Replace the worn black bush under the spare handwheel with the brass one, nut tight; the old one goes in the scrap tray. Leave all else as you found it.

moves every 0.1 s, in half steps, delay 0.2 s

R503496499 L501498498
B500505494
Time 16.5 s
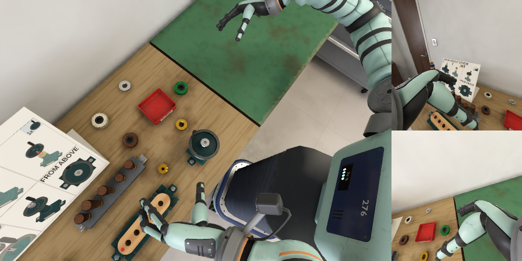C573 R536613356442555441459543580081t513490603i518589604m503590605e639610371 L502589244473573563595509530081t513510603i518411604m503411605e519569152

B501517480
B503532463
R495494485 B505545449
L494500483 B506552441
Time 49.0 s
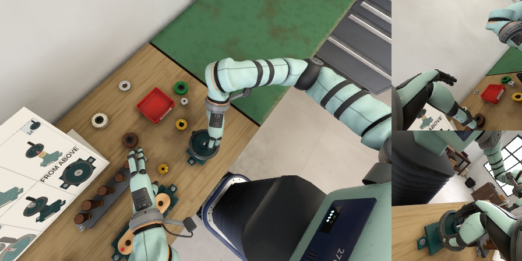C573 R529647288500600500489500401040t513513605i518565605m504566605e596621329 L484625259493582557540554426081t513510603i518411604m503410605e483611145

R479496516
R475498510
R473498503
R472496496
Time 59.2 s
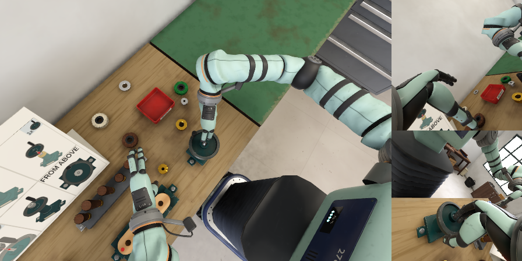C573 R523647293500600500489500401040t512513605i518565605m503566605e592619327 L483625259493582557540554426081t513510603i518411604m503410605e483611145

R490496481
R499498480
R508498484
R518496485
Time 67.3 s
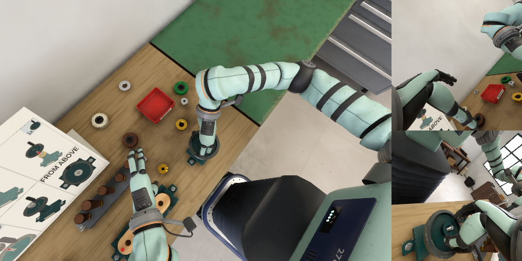C573 R523647282500600500488500401040t513513604i518566605m504566605e590621325 L484625259493582557540554426081t513510603i518411604m503410605e483611145

R508498529
R518496522
R527496508
R528496504
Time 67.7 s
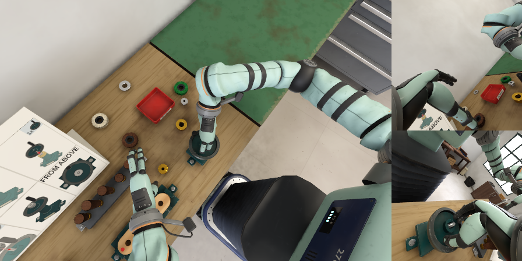C573 R523648285500600500488500401040t513513604i518566605m504566605e591621326 L483625259493582557540554426081t513510603i518411604m503410605e483611145

R525496507
R517498513
R506498517
R495498519
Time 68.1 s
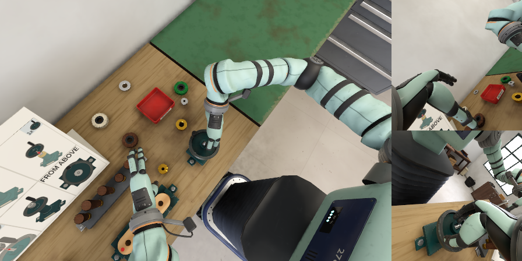C573 R528647287500600500488500401040t513513604i518566605m504566605e596621329 L484625259493582557540554426081t513510603i518411604m503410605e483611145

R488498521
R481496516
R475496510
R471496502
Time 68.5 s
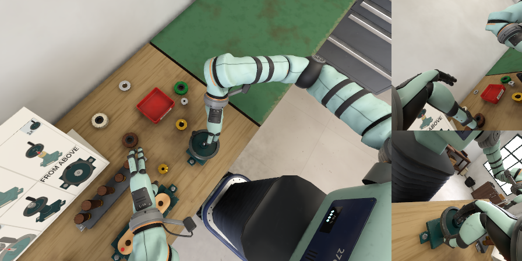C573 R527647292500600500488500401040t513513604i518566605m504566605e596620329 L483625259493582557540554426081t513510603i518411604m503410605e483611145

R474498497
R476498489
R480496484
R490496481
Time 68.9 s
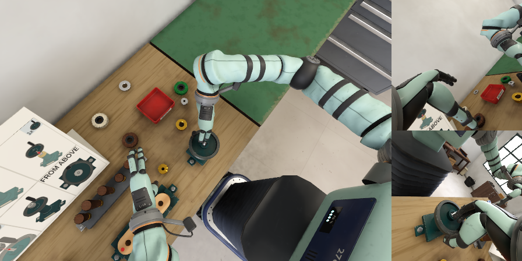C573 R521647293500600500488500401040t513513604i518566605m504566605e591619327 L483625259493582557540554426081t513510603i518411604m503410605e483611145

R500496483
R508496484
R517498483
R523498472
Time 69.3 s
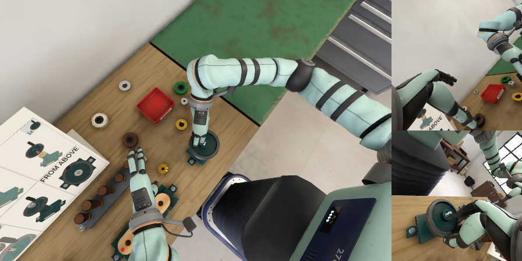C573 R518647289500600500488500401040t513513604i518566605m504566605e587618325 L483625259493582557540554426081t513510603i518411604m503410605e483611145

R526498465
R517498477
R507496492
hold
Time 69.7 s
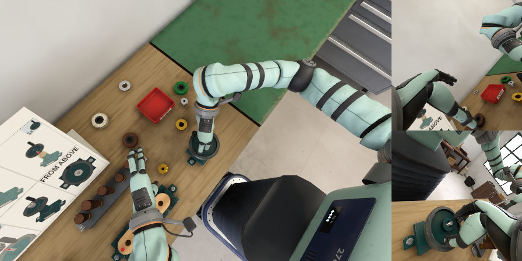C573 R522647283500600501488501401040t513513604i518566605m504566605e590620326 L484625259493582557540554426081t513510603i518411604m503410605e483611145

hold
R502498501498500499500t500503500i500497500m500498500
R503500499498504499500t500505500i500495500m500495500
R503500499500532500500i500495500e518518503
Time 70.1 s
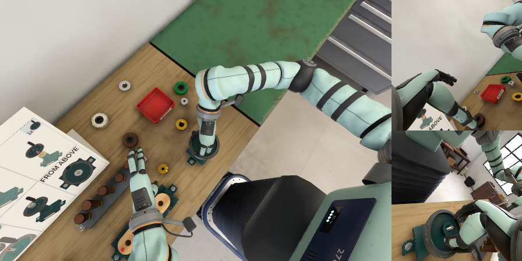C573 R522647282500600500488500401040t513513604i518566605m504566605e590620326 L483625259493582557540554426081t513510603i518411604m503410605e483611145

R502498501500562500500t500504500i500495500m500496500
R503496499500574500500t500503500i500495500m500496500
R503496499499570502500t500503500i500495500m500496500
R503498499499544502500t500503500i500495500m500496500
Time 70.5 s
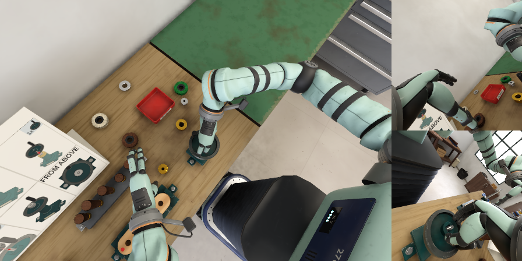C573 R522648282501600500465500406030t513518604i518560605m504561605e594623327 L483625259493582557540554426081t513510603i518411604m503410605e483611145

Rt500503500i500495500m500496500
R502498501500502500500t500504500i500495500m500496500
R502496501500494500500i500494500m500496500
R503496499500466500500t500504500i500494500m500496500
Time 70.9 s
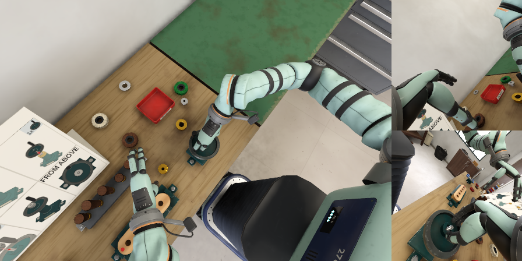C573 R522648282500600500436500423022t513521604i518554605m504556605e599624329 L484625259493582557540554426081t513510603i518411604m503410605e483611145

R503498499500434500500t500504500i500494500m500496500e463496484
R503498499499420502500t500504500i500494500m500496500
R503496499499418502500t500504500i500495500m500495500
R502496501500418500500t500504500i500499499m500495500
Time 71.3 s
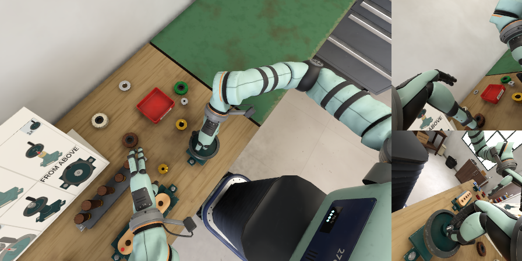C573 R522648282500600500457500410012t513525604i518548606m504552605e596623328 L484625259493582557540554426081t513510603i518411604m503410605e483611145

R502496501500422500500t500504500i500500499m500495500
R500488500500452500500t500504500i500500499m500495500
R502480501503486499500t500504500i500501499m500496500
R506466502503512499500t500504500i500502499
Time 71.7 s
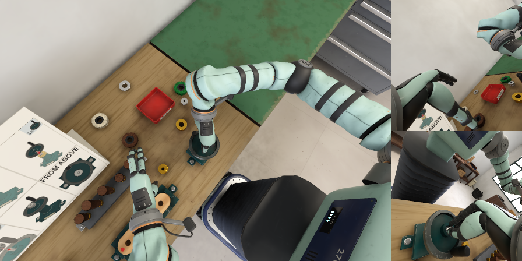C573 R522647282500600498517499401003t513530604i518545606m504546605e584618323 L483625259493582557540554426081t513510603i518411604m503410605e483611145

R511456506500526500500t500505500
R537466522500532500500t500502499i500496499
R566482542500536500500t500506497i500492498m500498499e582510543
R583492557500536500500t501510495i499488496m500496498
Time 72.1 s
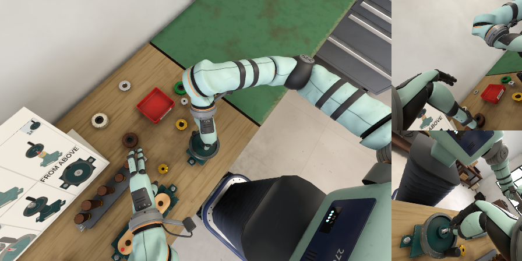C573 R523641283500600499515499401000t513534605i518544605m504542605e584613325 L483625259493582557540554426081t513510603i518411604m503410605e483611145

R590500562498536499500t501512496i499489496
R585516558499538497500t502508497i499494498m500498499
R574534549499538497500t501502499i499500500m500500501
R550564532501536498500i499500500m500499500
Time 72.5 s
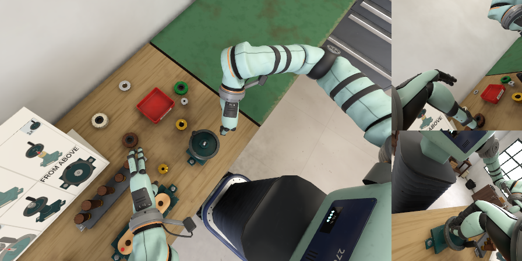C573 R539639294499600499487499401000t512535604i518539604m504540604e607615335 L484625259493582557540554426081t513510603i518411604m503410605e483611145

R527588514501534498500t501502499m500499500e563560481
R511600504500532500500
R504598500500530500500i500499499
R503580499500522500500
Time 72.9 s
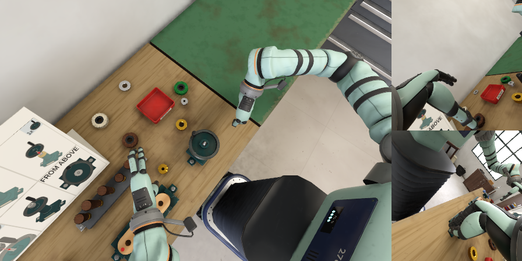C573 R550653301500600499460499408000t512534604i518541605m503540605e627623335 L484625259493582557540554426081t513510603i518411604m503410605e483611145

R501558498502512501500
R501540496
R501526498
R501512498500500500500
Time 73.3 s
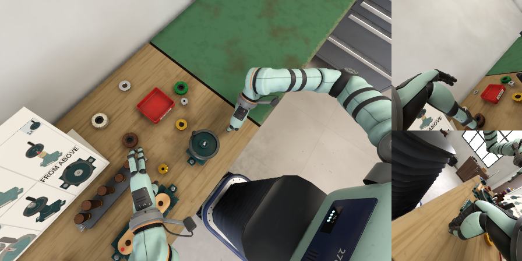C573 R550671301500600499446499416000t512533604i518540605m503540605e633634329 L484625260493582557540554426081t513510603i518411604m503410605e483611145

hold
R503496499
hold
R503494499t500502499i501501500m500500499
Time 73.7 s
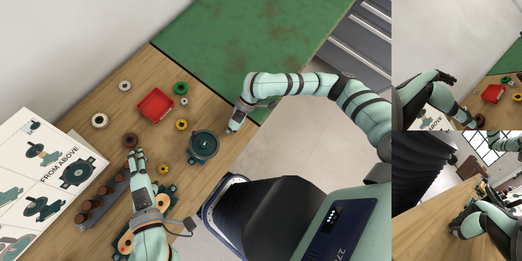C573 R550675301500600499445499416000t512533604i518540605m503540605e633636328 L484625259493582557540554426081t513510603i518411604m503410605e483611145

R501478498t500497500i501507502m500506501
R500458500t500486501i501519503m500517502
R500434500t500480501i501525502m500519501
R503414499t500482500i500522500m500519499
R503402499i500516498m500512499e488450526
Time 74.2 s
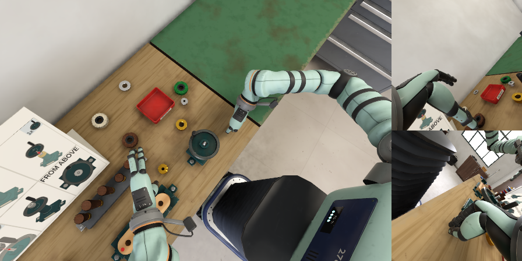C573 R550670301500600499445499416004t511529604i518544606m503546606e633633329 L484625259493582557540554426081t513510603i518411604m503410605e483611145

R501398498t501496500i499506498e483448523
R496398494500498500500t501499500
R487406489500494500500
R463442473498482499500t501501500i500499500
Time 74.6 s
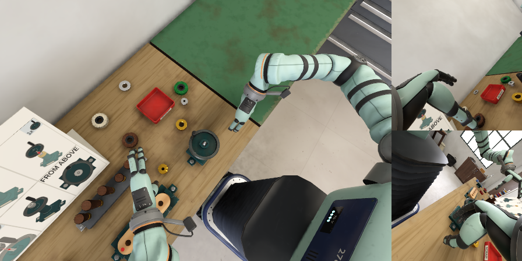C573 R550650301500600500445500416041t512512604i519567606m503565605e630622335 L484625259493582557540554426081t513510603i518411604m503410605e483611145

R437478457498470499500
R427496449500464500500
R428500447502464501500
R432500449501466503500
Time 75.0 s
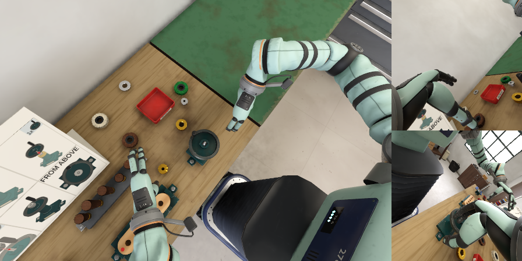C573 R542638296500600499457499410041t513513604i518566606m503565605e616615337 L484625259493582557540554426081t513510603i518411604m503410605e483611145

R438498453499470502500
R455498466499478502500
R472500477501486503500
R487500489501492503500
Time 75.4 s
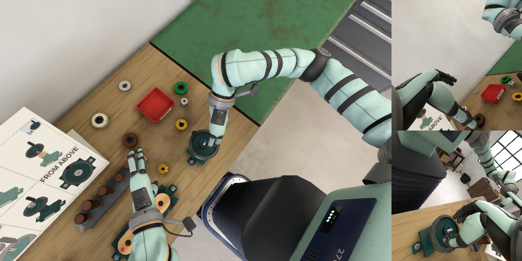C573 R527638285501600500482500402040t513513604i518566606m503566605e594614330 L483625259493582557540554426081t513510603i518411604m503410605e483611145

hold
hold
hold
hold
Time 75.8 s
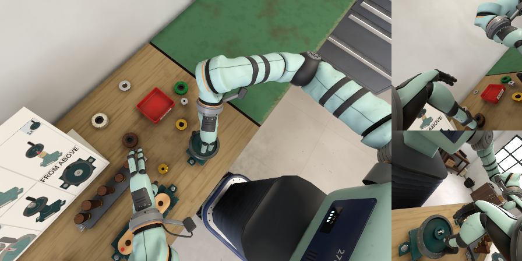C573 R522638282500600500489500401040t513513604i518566606m503566605e588614327 L483625259493582557540554426081t513510603i518411604m503410605e483611145

R502510501e498516495
R502522501
R503526499
R504526500
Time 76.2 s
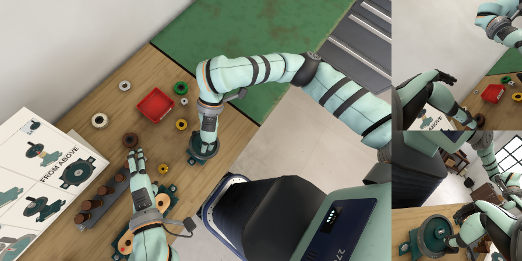C573 R522639282500600500489500401040t513513604i518566606m503566605e589615327 L483625259493582557540554426081t513510603i518411604m503410605e483611145

R504524500
R503520499
R503512499
hold
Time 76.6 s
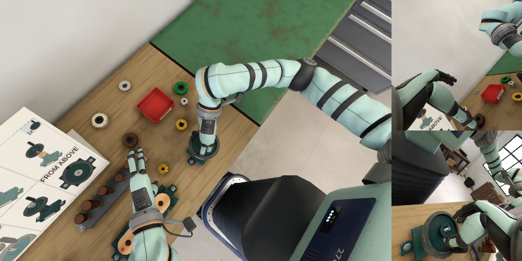C573 R522645282500600500489500401040t513513604i518566606m503566605e590619326 L483625259493582557540554426081t513510603i518411604m503410605e483611145

hold
hold
R504496517
R508496531
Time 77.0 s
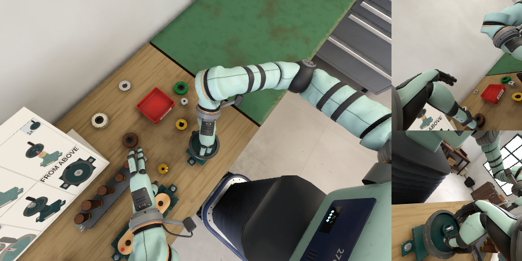C573 R522647282500600500489500401040t513513604i518566606m503566605e590621326 L483625259493582557540554426081t513510603i518411604m503410605e483611145

R519498522501500498500
R527498508
R528496504500500500500
R523496507
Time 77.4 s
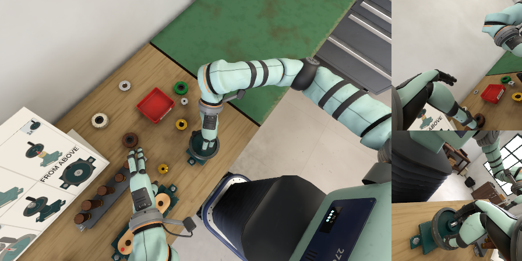C573 R525647286500600500489500401041t513513604i518566606m503566605e592620327 L483625259493582557540554426081t513510603i518411604m503410605e483611145

R515498512
R506498517
R497498520
R488496521
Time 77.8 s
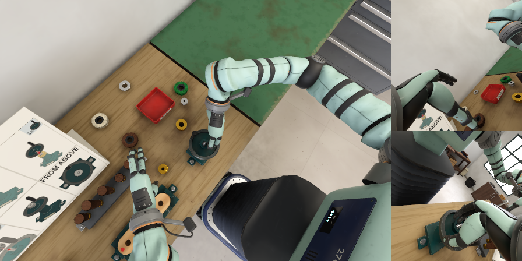C573 R529647288500600500489500401040t513513604i518566606m503566605e596620329 L484625259493582557540554426081t513510603i518411604m503410605e483611145

R481496516
R475496510
R473498503
R473498498
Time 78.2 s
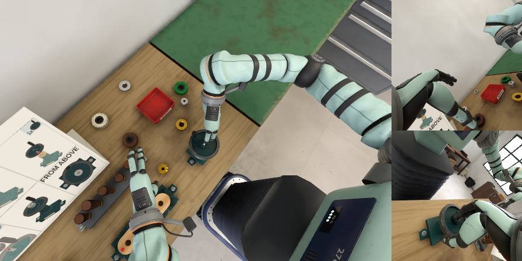C573 R525647293501600500489500401040t513513604i518566606m503566605e595619329 L484625259493582557540554426081t513510603i518411604m503410605e483611145

R476496491
R480498484
R491498479
R499496480
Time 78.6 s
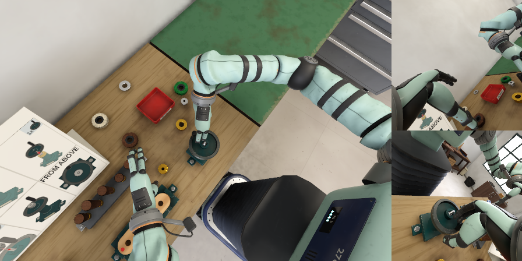C573 R519647292501600500489500401040t513513604i518566606m503566605e589618326 L483625259493582557540554426081t513510603i518411604m503410605e483611145

R508496484
R517496483
R525496473
R526498465
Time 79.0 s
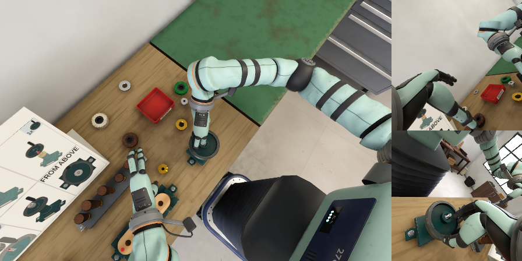C573 R519647288500600500489500401040t513513604i518566606m503566605e588618325 L483625259493582557540554426081t513510603i518411604m503410605e483611145

R515498476
R507498492
hold
hold
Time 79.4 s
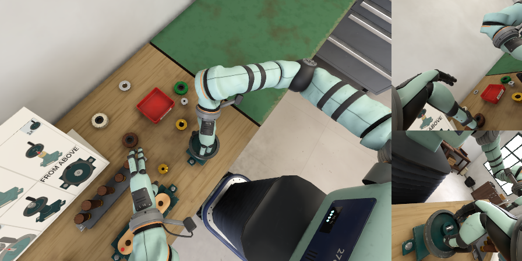C573 R522647282500600500489500401040t513513604i518566606m503566605e590620326 L484625259493582557540554426081t513510603i518411604m503410605e483611145

R500508500t500498500i500501500m500501500
R496520499
R498522499e499522487
R502516501
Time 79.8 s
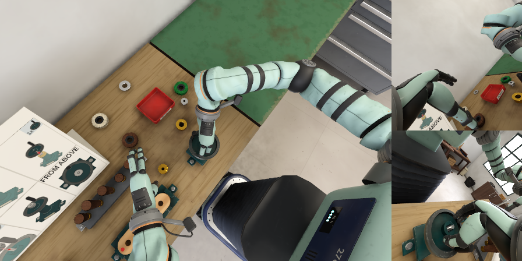C573 R522649282500600500489500401041t513512604i518566606m503566605e590620326 L483625259493582557540554426081t513510603i518411604m503410605e483611145

R503506499
hold
R502498501
hold
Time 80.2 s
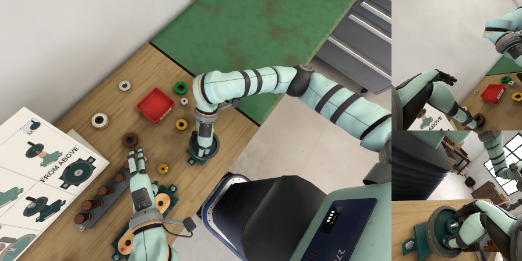C573 R522652282500600500489500401043t513511604i518566606m503567605e590623324 L484625259493582557540554426081t513510603i518411604m503410605e483611145

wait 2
R504498500499500502500t500505500i500495500m500495500 Lt500495501i500505501m500505500
hold
Rt500505500i500494500m500495500 Li500505501m500505500
Rt500504500i500493500m500495500 Lt500495501m500501500
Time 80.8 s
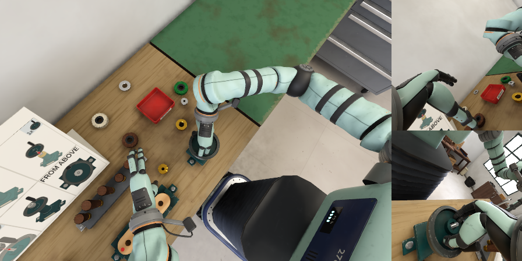C573 R522652282500600500489500401039t513513604i518564606m503564605e590624324 L483625259493582557540554426081t513508604i518414605m503413605e483611145

Rt500504500i500493500m500495500 Lt500487502i500508502m500503501
Rt500504500i500498500m500495500 Lt500496501i500502500m500501500
Rt500504500m500495500 Lt500491501i500506501m500504500
Rt500501500m500495500 Lt500486501i500509501m500506500
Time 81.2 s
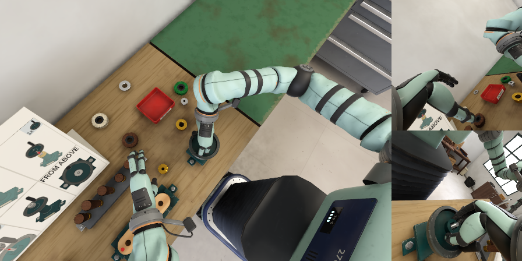C573 R522652282500600500489500401028t513518604i518559606m503558605e590624324 L483625259493582557540554426068t513499606i518420606m504416606e483611145

Ri499496499m500499500 Lt500506499i500496499m500500499
Rt501510497i499489497m500497498 Lm500498500
Rt502520494i499483495m500494497 Li500492498
R504496501t502527491i499480493m501491496
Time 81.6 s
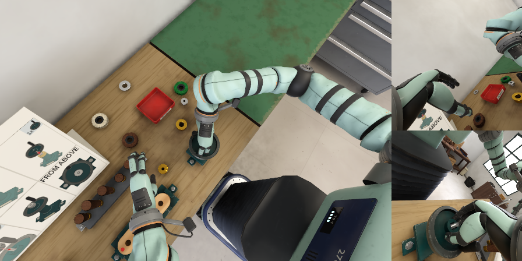C573 R522652282500600500489500401026t513519605i518559606m503556606e590624324 L483625259493582557540554426061t513495606i518423607m504420605e483611145

R504486501
R502476501i499480493
R504464500m500491497
R504456501
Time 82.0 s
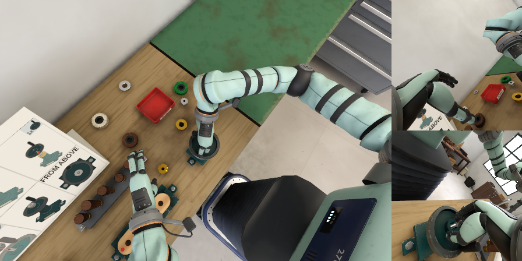C573 R522651282500600500489500401023t513522604i518558606m504555605e590623324 L483625259493582557540554426074t513504605i518417605m504417605e483611145

R505444508
R509440522 L506498500
R518454556 L517504506496498494500
R527478587 L530512516493496485500
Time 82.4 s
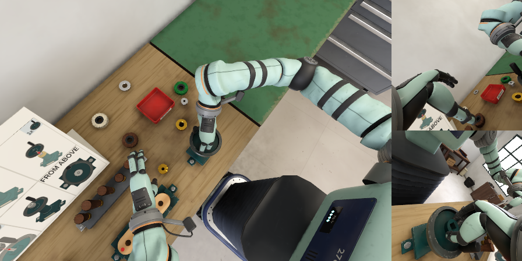C573 R522642284500600500489500401022t513521604i517557605m503555605e589618326 L483625259493582557540554426074t513504605i518417605m504417605e483611145

R532492604 L548518526489494477500
R533502606 L558524532485492471500
R529522599 L560526533484492468500
R524544584 L561528531484492468500
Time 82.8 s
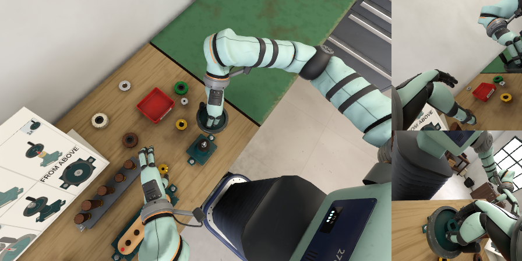C573 R527639303499600499489499401022t513521605i517557605m503555605e596613332 L491629263502586551550544425074t513504605i518417605m504417605e482614151

R516570553 L560528529485492471500
R510592525 L560528529485492471500
R505596508 L558526528486492469500
R503588499e493558474 L554524527487492472500
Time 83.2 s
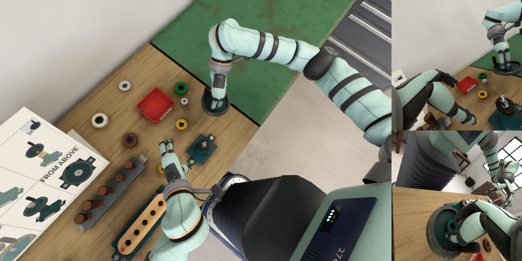C573 R532652318500600499489499401022t513521605i517557605m503554605e602616333 L505636270520589542562521425074t513504605i518417605m504417605e481620166

R501566496e492546476 L542518520489494479500
R502544494e493528485 L527510512492496486500
R502528494 L514502503
R501518496 L505498498501500498500
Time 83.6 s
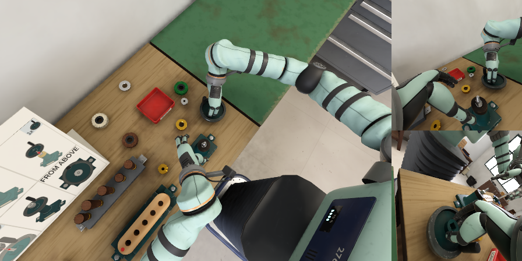C573 R532670319500600499489499401022t513521605i517557605m503554605e602627329 L515642276535587535569502427074t513504605i518417605m504417605e482623179

R501506496
L501498498
hold
hold
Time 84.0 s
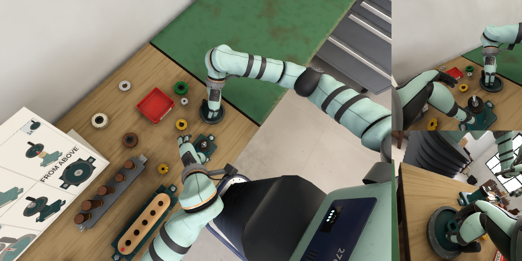C573 R532673319500600500489500401022t512521605i517557605m503554605e602630327 L516642276536587535569500427074t513504605i518417605m504417605e482624180

R501502498t501520494i500486496m501494498 L507512505t500499500i500504500m500502500
Rt500507498i500495499m500498499 L514528509t500496500i500506500m500505500
Rt500499500i500501500m500501500 L515536512i500506500
Rt500499500 L514536514499500497500i500506500m500505500
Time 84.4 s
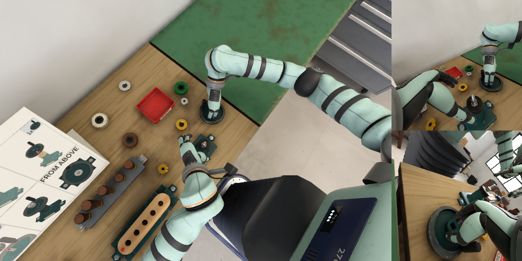C573 R532673319500600500489500401023t512521605i518557605m503554605e602630327 L517644277536587535569500427072t513503605i518420605m504418605e483625181

Rt500499500i499502500m500502500 L514536514t500497500i500506501m500505500
Rt500498500i499503500m500503500 L515532512t500497500i500506500m500505500
Rt500495500i500506500m500507500 L514526509i500505500m500505500
Rt500494500i500508500m500507500 L511520506t500497500i500504500m500505500
